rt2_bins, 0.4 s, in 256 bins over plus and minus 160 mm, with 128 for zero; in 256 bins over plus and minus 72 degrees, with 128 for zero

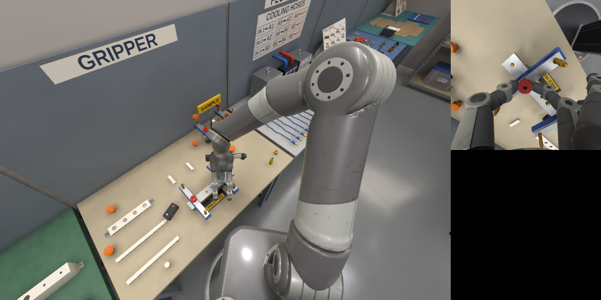R 413 251 982, 0 0 -100, -98 -19 0, 24, tips 0 -26 175, 30 118 162, 0 21 176, -30 118 163. Base. Camera 13 169 1725, 59 10 -80, 17 -99 0

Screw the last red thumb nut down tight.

0 128 129 128 128 128 47 240 128 129 128 128 120 133 128 127 128 128 121 133 128 128 128
